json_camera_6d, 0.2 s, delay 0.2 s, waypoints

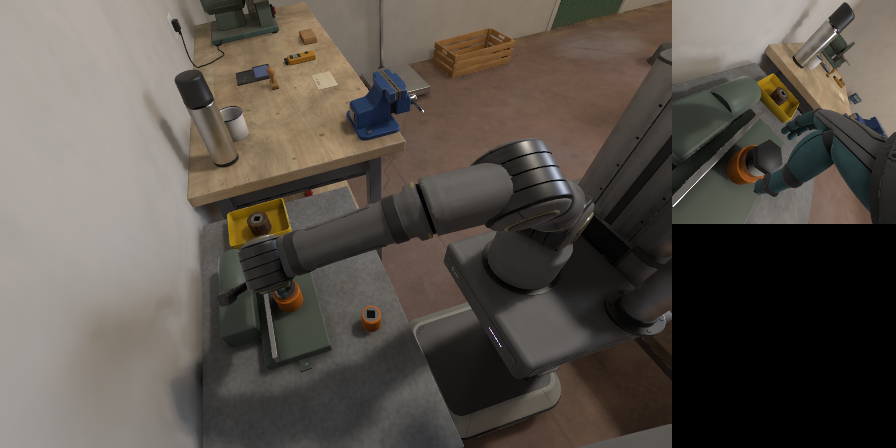R -111 100 629, 11 64 76, -28 -71 64, 70, tips 13 -2 104, 18 80 106, 3 81 106. Base. Camera 672, -11 -64 -76
{"arm": {"position": [-0.111, 0.100, 0.629], "rotation": [-0.955, 0.279, -0.100, -0.276, -0.714, 0.643], "gripper": 0.070, "thumb": [0.013, -0.002, 0.104], "index": [0.018, 0.080, 0.106], "middle": [0.003, 0.081, 0.106]}, "base": [0.000, 0.000, 0.000]}

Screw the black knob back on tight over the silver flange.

{"arm": {"position": [-0.096, 0.070, 0.601], "rotation": [-0.905, 0.379, -0.191, -0.411, -0.667, 0.622], "gripper": 0.070, "thumb": [0.012, -0.003, 0.104], "index": [0.018, 0.081, 0.106], "middle": [0.003, 0.080, 0.105]}, "base": [0.000, -0.001, 0.000]}
